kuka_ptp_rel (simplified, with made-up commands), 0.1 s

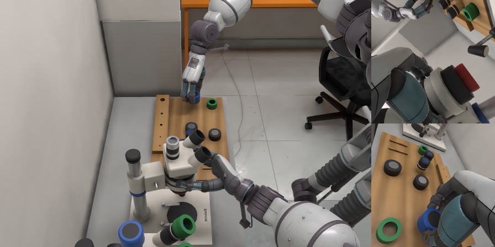R joints 119 72 -121 118 -84 33 156, 577 -279 925, 1 0 -100, 50 87 0, 41, tips 21 26 153, 34 88 155, 8 87 154. L joints 103 76 -119 132 102 37 -129, 621 214 1066, 99 -3 10, 3 100 0, 81, tips 21 -7 153, 34 -109 155, 9 -109 154. Torso joints 498. Base. Camera 618 868 1893, 0 -71 -70, -100 1 0

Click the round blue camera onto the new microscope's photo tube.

R: PTP_REL {A1 0.63, A2 -1.39, A3 0.80, A4 0.64, A5 1.28, A6 0.61, A7 -0.37}
R: GRIP(26.2)
L: PTP_REL {A1 -0.16, A2 -0.13, A3 -0.09, A4 -0.14, A5 -0.08, A6 0.11, A7 0.06}
L: GRIP(66.7)
SET_torso({t1 1.0})
